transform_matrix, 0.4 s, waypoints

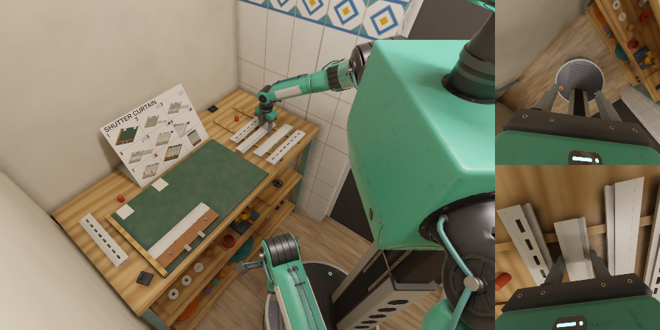R 289 -750 22, -1 0 -100, -77 63 1, 49. L 303 80 167, 0 0 -100, 0 -100 0, 74. Base. Camera 377 347 980, 0 -66 -75, -100 0 0
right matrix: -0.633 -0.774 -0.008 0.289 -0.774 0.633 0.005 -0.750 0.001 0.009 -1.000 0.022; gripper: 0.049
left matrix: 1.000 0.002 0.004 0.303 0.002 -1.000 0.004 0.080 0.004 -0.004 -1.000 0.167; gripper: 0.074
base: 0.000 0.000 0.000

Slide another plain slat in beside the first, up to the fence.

right matrix: -0.641 -0.768 -0.008 0.291 -0.768 0.641 0.008 -0.747 -0.001 0.011 -1.000 0.043; gripper: 0.039
left matrix: 1.000 0.000 -0.001 0.304 0.000 -1.000 0.000 0.081 -0.001 0.000 -1.000 0.167
base: 0.000 0.001 0.001
